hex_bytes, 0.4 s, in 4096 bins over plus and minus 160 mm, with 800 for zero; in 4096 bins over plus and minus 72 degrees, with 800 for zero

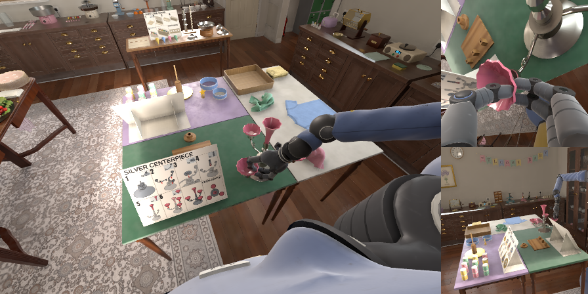R 144 702 452, -45 87 20, 82 49 -28, 0, tips 0 -12 158, 15 7 160, -15 7 160. Base. Head -24 49. Camera 881, -1 76 65, 100 2 0

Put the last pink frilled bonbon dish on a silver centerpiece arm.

84D83082F7FE8077FBFFF800800800800800800800800800800800800800800
